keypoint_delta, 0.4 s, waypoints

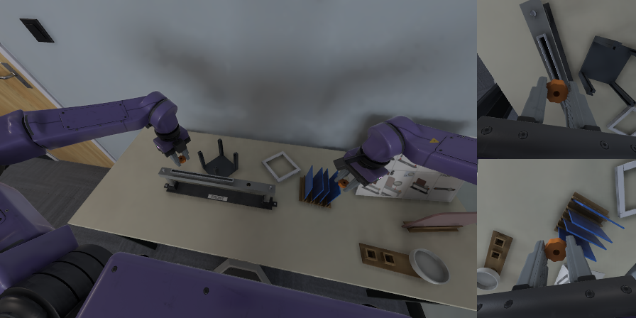R 344 465 260, 0 100 0, -39 0 92, 28. L -207 465 358, 0 100 0, 64 0 76, 28. Base. Camera 707, 0 79 61, 100 0 0

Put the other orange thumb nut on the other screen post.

R421512512497500509503500490 L421526510492501494510501505 B500500500
